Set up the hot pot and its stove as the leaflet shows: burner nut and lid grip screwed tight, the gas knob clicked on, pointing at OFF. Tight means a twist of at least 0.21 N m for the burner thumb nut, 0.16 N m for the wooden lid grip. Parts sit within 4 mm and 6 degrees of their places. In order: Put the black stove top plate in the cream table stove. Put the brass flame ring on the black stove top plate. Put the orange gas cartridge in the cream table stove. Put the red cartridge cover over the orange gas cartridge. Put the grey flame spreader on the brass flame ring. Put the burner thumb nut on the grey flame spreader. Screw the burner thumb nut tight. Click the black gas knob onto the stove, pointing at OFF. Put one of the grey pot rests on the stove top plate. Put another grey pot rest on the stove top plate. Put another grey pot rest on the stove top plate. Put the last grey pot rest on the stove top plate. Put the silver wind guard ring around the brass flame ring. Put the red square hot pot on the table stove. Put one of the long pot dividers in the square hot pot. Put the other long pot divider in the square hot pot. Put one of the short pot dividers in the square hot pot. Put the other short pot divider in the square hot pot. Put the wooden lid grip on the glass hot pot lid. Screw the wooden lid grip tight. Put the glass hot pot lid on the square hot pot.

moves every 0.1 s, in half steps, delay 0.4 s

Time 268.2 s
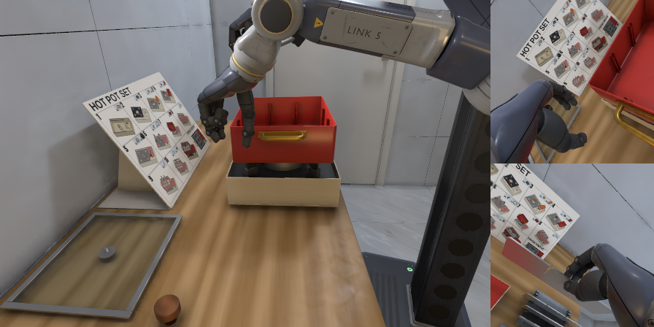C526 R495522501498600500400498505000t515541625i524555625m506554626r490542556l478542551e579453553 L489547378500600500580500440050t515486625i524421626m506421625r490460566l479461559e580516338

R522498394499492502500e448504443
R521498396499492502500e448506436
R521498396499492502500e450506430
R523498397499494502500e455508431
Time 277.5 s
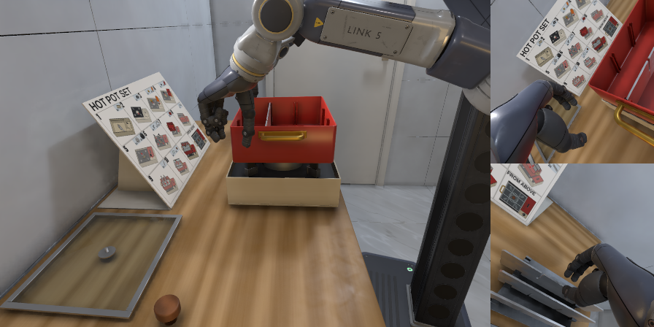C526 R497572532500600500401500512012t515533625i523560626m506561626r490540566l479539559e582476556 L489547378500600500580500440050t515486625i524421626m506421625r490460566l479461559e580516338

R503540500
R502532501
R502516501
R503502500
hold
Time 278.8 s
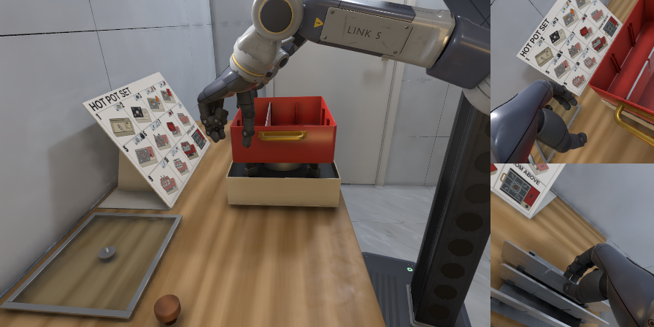C526 R497580532500600500401500512001t515539625i524555626m506555626r490540566l479539559e582483555 L489547378500600500580500440050t515486625i524421626m506421625r490460566l479461559e580516338

Rt502516494r500500497l501500497
R503496500r500500497l501500497
R503480500
R502458501r500500497l500500498e498462506
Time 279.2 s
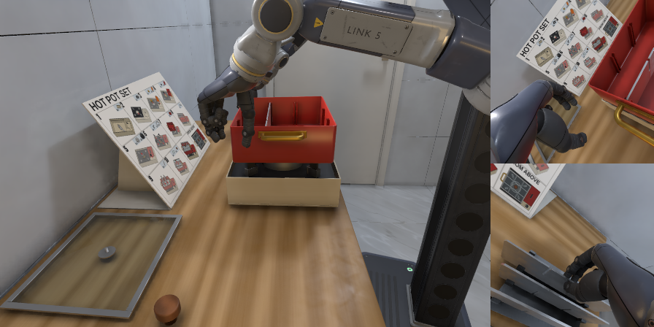C526 R497581532500600500401500512000t515541624i523555625m507555625r490540563l479539557e582483555 L489547378500600500580500440050t515486625i524421626m506421625r490460566l479461559e580516338

R502434501e498440509
R503414500r500501497l500501498e500432510
R504402498e506422509 Le495506496
R502396497e509416504
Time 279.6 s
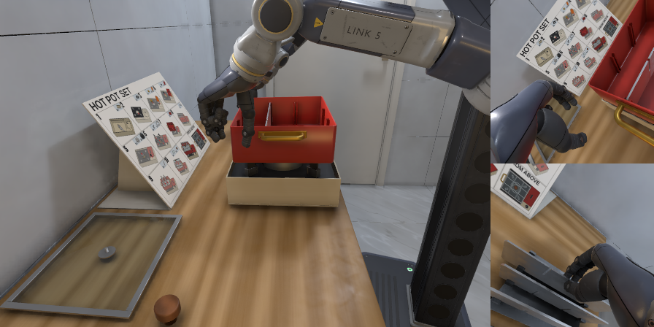C526 R497578532500600500401500512000t515541624i523554625m506554625r490540561l479539554e582479556 L489547378500600500580500440050t515486625i524421626m506421625r490460566l479461559e580516339

R502394497r500501499l500501499e512422501
R504398491e514428498
R509402482500498500500e515430494
R512404467500496500500m500493497r499501499l500501499e518438493
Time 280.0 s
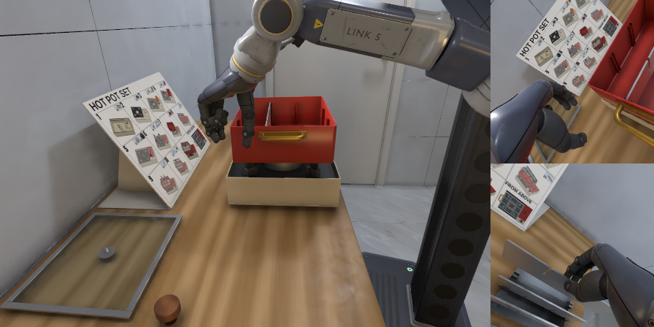C526 R497559532499600500401499512000t515541624i523554625m506554625r490540558l479540552e584462558 L489547378500600500580500440050t515486625i524421626m506421625r490460566l479461559e580516338

R516418445500496500500e516476502
R521432428500496500500e510506507
R527452418499494502500r500502499
R529470409499494502500
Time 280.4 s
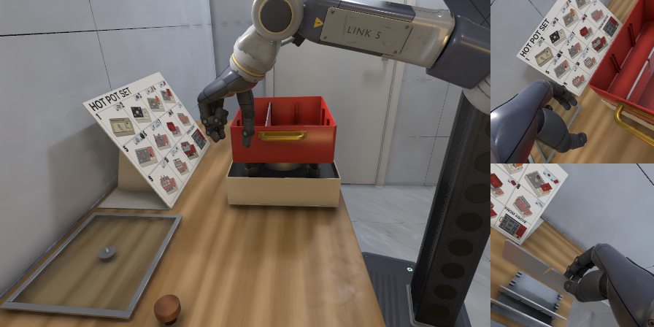C526 R498536529499600501401499512000t515541624i523554625m506554625r490541557l478541552e588447557 L489547378500600500580500440050t515486625i524421626m506421625r490460566l479461559e580516339

R529484402500494500500
R529494399500494500500e457490470
R529498402499494502500e456496469
R529498402499492502500e452502467
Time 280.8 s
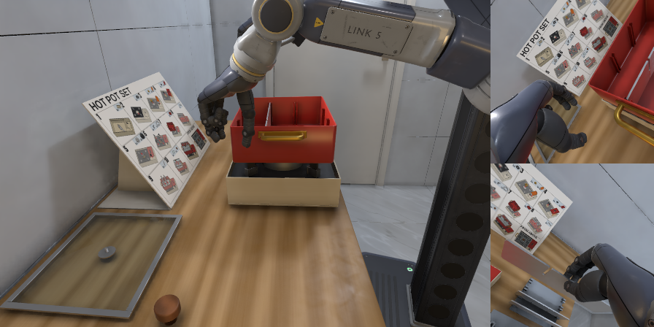C526 R503522510498600500400498507000t515541624i523554625m506554625r490543556l478542551e588446557 L489547378500600500580500440050t515486625i524421626m506421625r490460566l479461559e580516339

R531498403499492502500e449506462
R532500401499494502500e445504454
R532500401500494500500e442504444
R529498402502494501500e443506440
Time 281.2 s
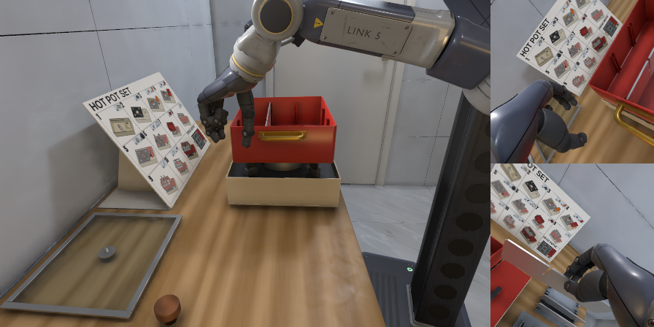C526 R508522490497600500400497503000t515541624i523554625m506554625r490543556l478542551e578445550 L489547378500600500580500440050t515486625i524421626m506421625r490460566l479461559e580516338

R529498402500492503500e447506435
R531498403499492502500e450508430
R532498404499494502500e452512424
R532498404499494502500e457512418
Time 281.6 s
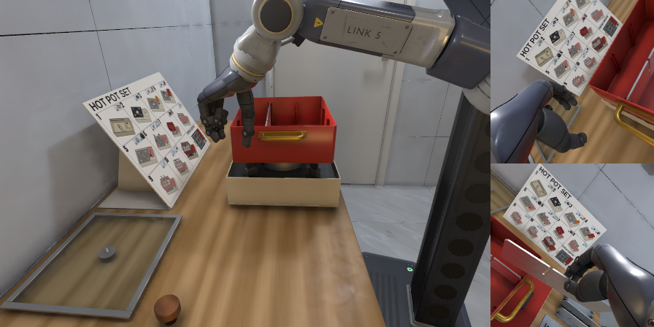C526 R515522465496600500400496497000t515541624i523554625m506554625r490543556l478542551e565446538 L489547378500600500580500440050t515486625i524421626m506421625r490460566l479461559e580516338

R531498403500494503500e462510411
R529500404500494503500e469512412
R526512419499494502500e477518420
R520526440e483524440
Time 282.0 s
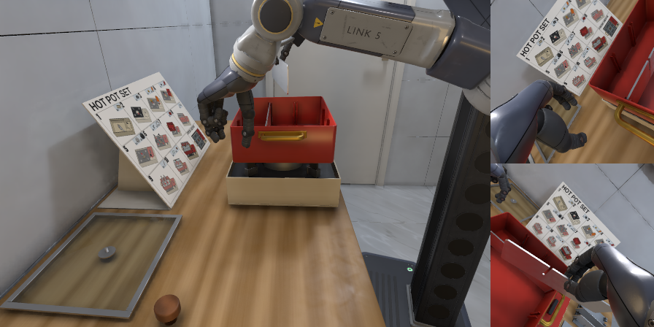C526 R522522443495600499400495492000t515541624i523554625m506554625r490543556l478542551e555448521 L489547378500600500580500440050t515486625i524421626m506421625r490460566l479461559e580516339

R513530470499498502500e489524464
R506526492e495518484
R502514504
hold
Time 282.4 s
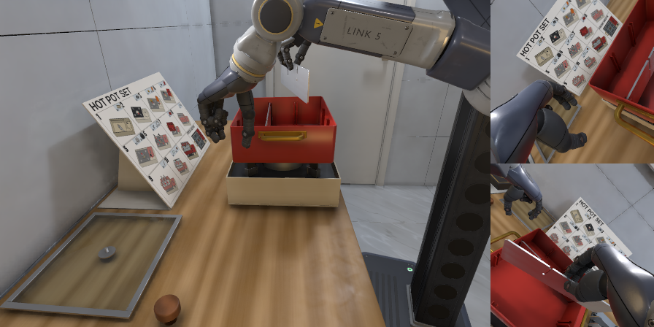C526 R527525424494600500401494488000t515541624i523554625m506554625r490543556l478542551e549452503 L489547378500600500580500440050t515486625i524421626m506421625r490460566l479461559e580516338

R504498501
hold
hold
hold
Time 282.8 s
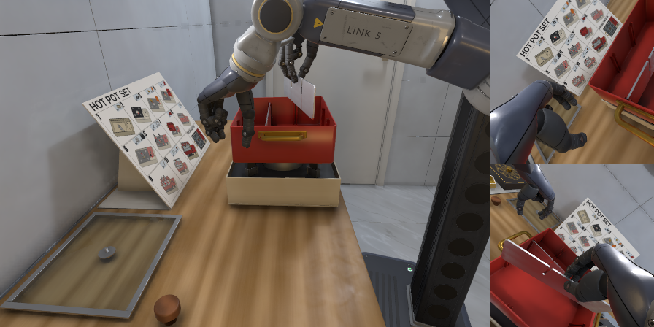C526 R527529424494600499401493488000t515541624i523554625m506554625r490543556l478542551e548454502 L489547378500600500580500440050t515486625i524421626m506421625r490460566l479461559e580516339

R503504502501498498500
R504510501
R504512501
R504510501500500500500
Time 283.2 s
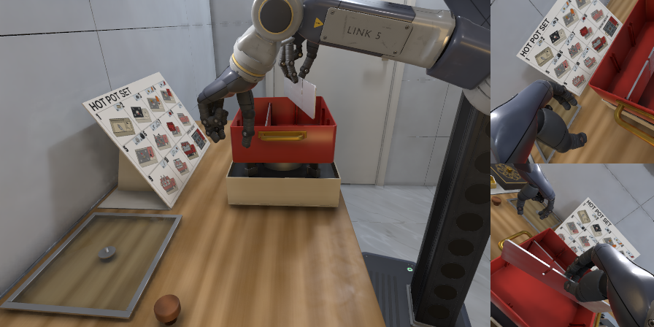C526 R527529423493600499401493488000t515541624i523554625m506554625r490543556l478542551e548454501 L489547378500600500580500440050t515486625i524421626m506421625r490460566l479461559e580516339

R503508502
R503508502500502500500
R504504501500516500500
R503500500500528500500e497506468
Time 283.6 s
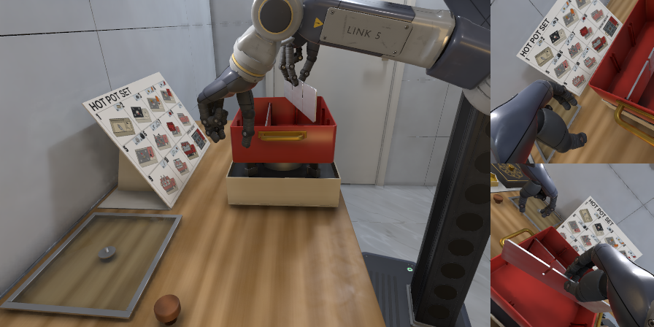C526 R527532423494600500401494487000t515541624i523554625m506554625r490543556l478542551e548456501 L489547378500600500580500440050t515486625i524421626m506421625r490460566l479461559e580516339

R503498500500532500500
R503498500500528500500
R503498500500516500500
hold
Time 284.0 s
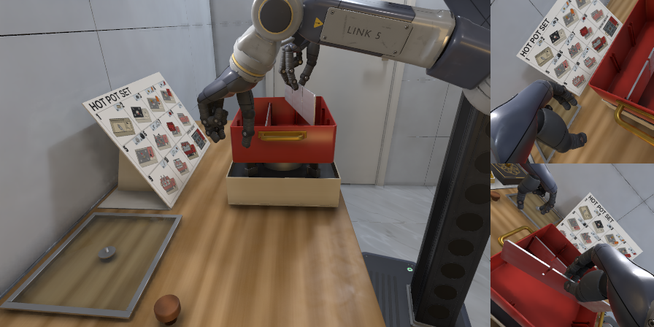C526 R528533423495600500400495495000t515541624i523554625m506554625r490543556l478542551e548458498 L489547378500600500580500440050t515486625i524421626m506421625r490460566l479461559e580516339

hold
hold
R503498502
hold
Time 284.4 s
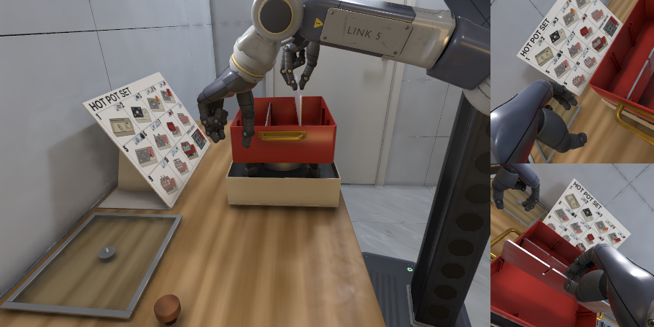C526 R527533423495600501401495512000t515541624i523554625m506554625r490543556l478542551e547459494 L489547378500600500580500440050t515486625i524421626m506421625r490460566l479461559e580516339

hold
R503500500
R502504501
R503506502
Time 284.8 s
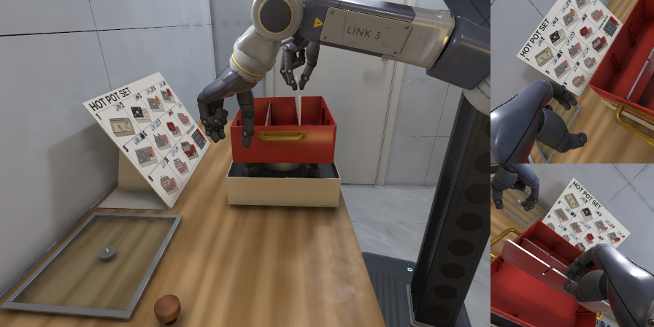C526 R527533423495600501401495511000t515541624i523554625m506554625r490543556l478542551e547459494 L489547378500600500580500440050t515486625i524421626m506421625r490460566l479461559e580516338

R503506502
R504510501
R503514500e499504494
R503512500e500500497
hold
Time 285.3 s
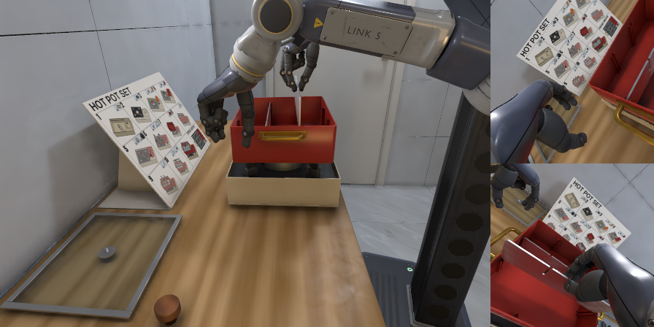C526 R527535423495600501401495511000t515541624i523554625m506554625r490543556l478542551e547460494 L489547378500600500580500440050t515486625i524421626m506421625r490460566l479461559e580516338

R503498502
Rt501515494i498491496
hold
hold
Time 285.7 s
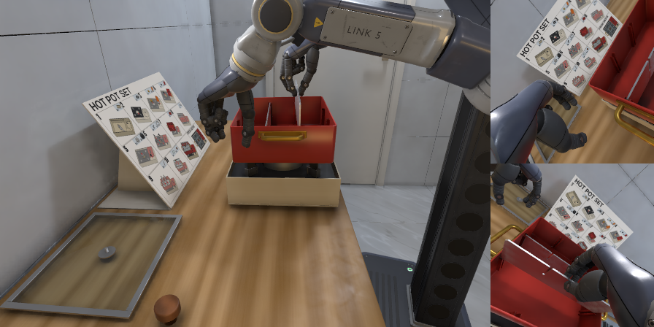C526 R527537423495600501401495511000t515541624i523554625m506554625r490543556l478542551e547461493 L489547378500600500580500440050t515486625i524421626m506421625r490460566l479461559e580516338

R503518502
R502538501
R503548500
R504548501e499526492
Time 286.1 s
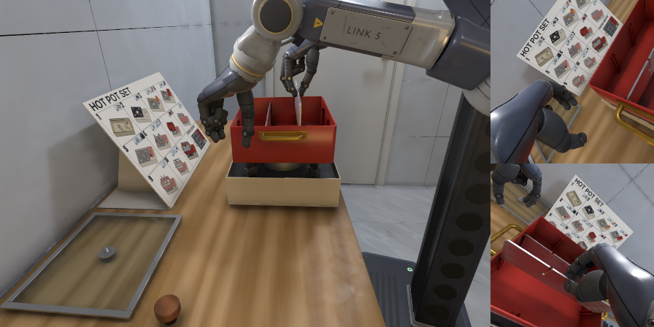C526 R527537423495600501401495511000t515541624i523554625m506554625r490543556l478542551e547460493 L489547378500600500580500440050t515486625i524421626m506421625r490460566l479461559e580516338

R503540502e498518489
R502530501
R503516500
hold
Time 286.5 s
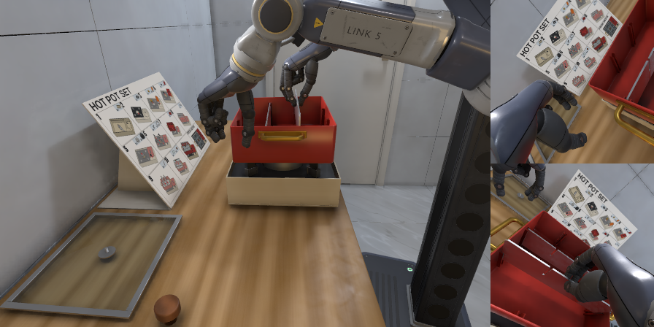C526 R527547423495600501401495511000t515541624i523554625m506554625r490543556l478542551e547467491 L489547378500600500580500440050t515486625i524421626m506421625r490460566l479461559e580516338

hold
R503498502t501512496i499494498m500495498
Rt500504498i500498499m500498499
Rt500499500i500501500m500501500
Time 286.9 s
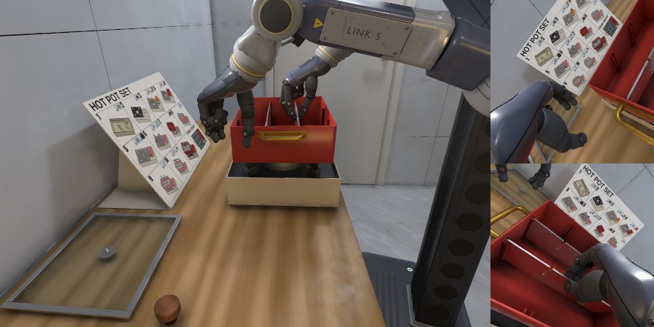C526 R527552423495600501401495511000t515541624i523554625m506554625r490543556l478542551e547469490 L489547378500600500580500440050t515486625i524421626m506421625r490460566l479461559e580516338

Rt500498500i500502500m500502500
Rt500497500i500503500m500504500
Rt500496500i500504500m500504500
Rt500494500i500505500m500505500r500498504l500498504
Rr500499503l500499503
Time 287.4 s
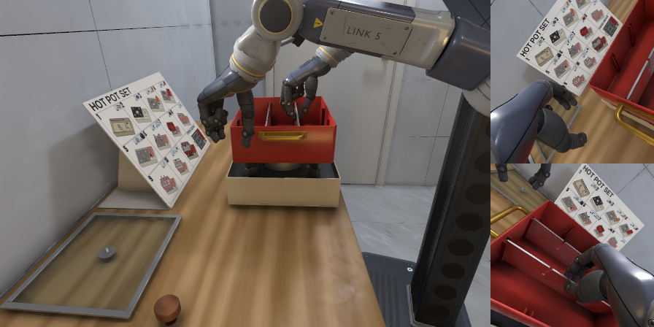C526 R527552423495600501401495511002t514539625i523555625m506556625r490543556l478542551e547469490 L489547378500600500580500440050t515486625i524421626m506421625r490460566l479461559e580516338

Rr500498507l501498506
Rr500499504
R502496501r500500504l500500503
R502478501r500500502l500500502
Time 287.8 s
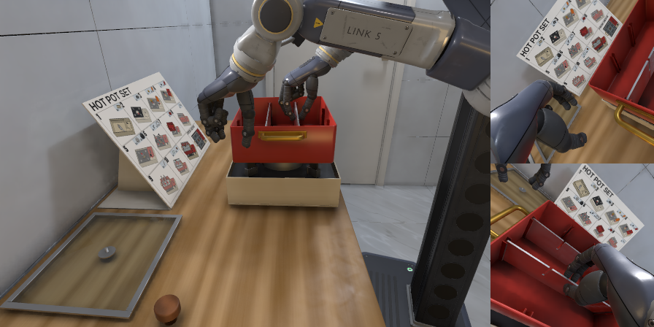C526 R527552423495600501401495511011t514534624i523560625m506560625r490542558l478541552e547469490 L489547378500600500580500440050t515486625i524421626m506421625r490460566l479461559e580516338

R502456504t501501500i500501500r500499503l500500503
R500442520i500499500m500499500r500500502l500500502e501462526
R496440539r500500502e503454542
R489464567r500500501l501500500e507466568
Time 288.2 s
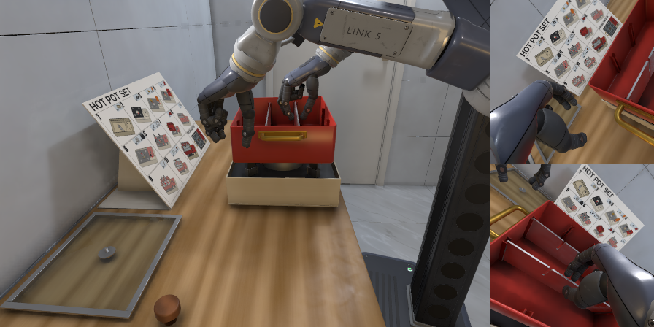C526 R527551423495600501401495511014t514533624i523561625m506561625r490541563l478540557e547468491 L489547378500600500580500440050t515486625i524421626m506421625r490460566l479461559e580516338

R483492592500500497500r500499501e513480590
R480504603e520486593
R481506601e526486595
R483508600e533486590
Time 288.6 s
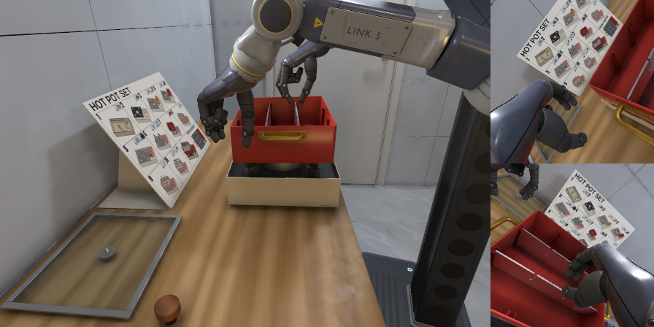C526 R526539432495600501401495511012t515534624i523560625m506561625r490541566l478540559e548460501 L489547378500600500580500440050t515486625i524421626m506421625r490460566l479461559e580516338

R483506600e539484584
R483506600501500498500e544484581
R483506600500500497500e549484574
R481506601e552484567
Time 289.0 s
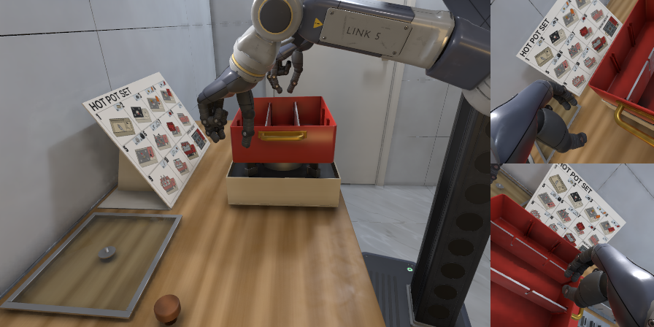C526 R521540452496600501401496511012t515533624i523560625m506560625r490540566l479539559e553456522 L489547378500600500580500440050t515486625i524421626m506421625r490460566l479461559e580516339

R480506600e555486564
R481506601e553486552
R481504601500502497500
R481506601
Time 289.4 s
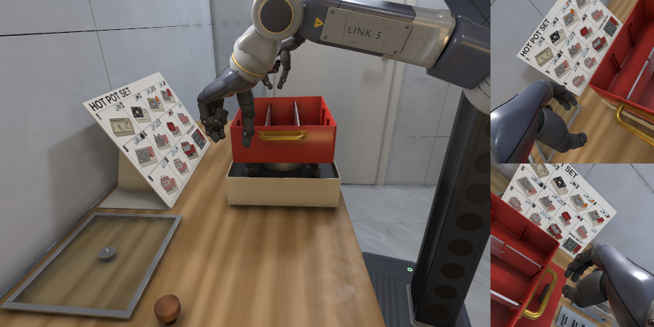C526 R517542474497600501401497511012t515533624i523560625m506560625r490540566l479539559e564453539 L489547378500600500580500440050t515486625i524421626m506421625r490460566l479461559e580516339

R480506600e546486532
R480506600e537480520
R481506598500500500500e540500527
R482516597e534520528
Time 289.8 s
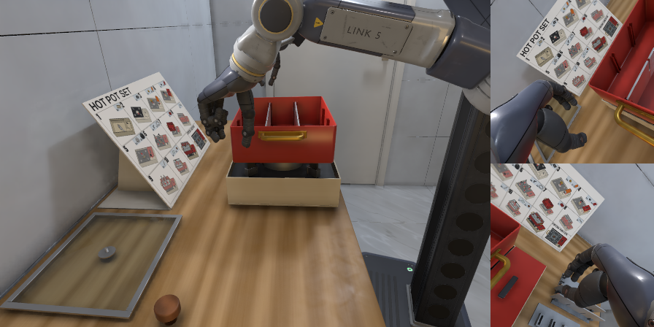C526 R512543496499600500401499512012t515533624i523560625m506560625r490540566l479539559e576449550 L489547378500600500580500440050t515486625i524421626m506421625r490460566l479461559e580516339

R484532591e526536525
R488560566500500500500e516562522
R494582538
R498586516
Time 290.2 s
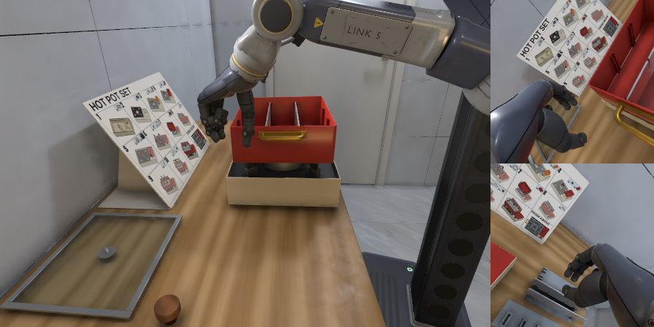C526 R506546521499600500401499512012t515533624i523560625m506560625r490540566l479539559e585449556 L489547378500600500580500440050t515486625i524421626m506421625r490460566l479461559e580516339

R502578504
R504558498
R503536500
R503516500
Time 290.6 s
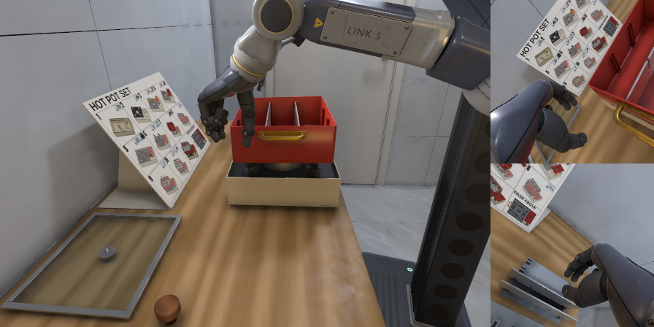C526 R504560531500600500401500512012t515534624i523560625m506560625r490540566l479539559e586465559 L489547378500600500580500440050t515486625i524421626m506421625r490460566l479461559e580516338

hold
hold
hold
R501518498e492510494
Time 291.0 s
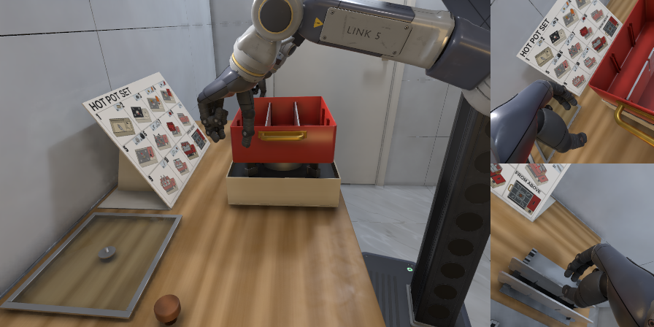C526 R505572531500600500401500512012t515534624i523560625m506560625r490540566l479539559e587474559 L489547378500600500580500440050t515486625i524421626m506421625r490460566l479461559e580516338

R501538498
R502540501
R502532501
R503516500500500500500
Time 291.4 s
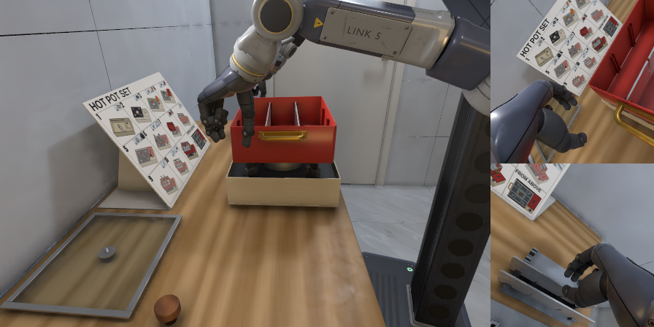C526 R504573531500600500401500512012t515534624i523560625m506560625r490540566l479539559e586475559 L489547378500600500580500440050t515486625i524421626m506421625r490460566l479461559e580516338

R503504500
hold
Rt500504500i500497500m500496500
Rt500505500i500496500m500495500
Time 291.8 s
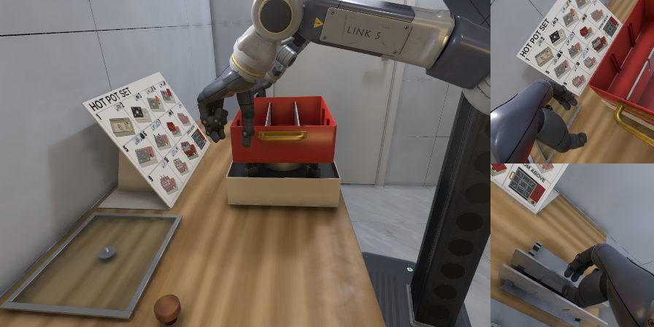C526 R504581531500600500401500512012t515534624i523560625m506560625r490540566l479539559e586481557 L489547378500600500580500440050t515486625i524421626m506421625r490460566l479461559e580516339

Rt500505500m500495500
Rt500505500i500496500m500495500
Rt500505500i500496500m500495500
Rt500501500i500496500m500497500
Rt500502499i500496500
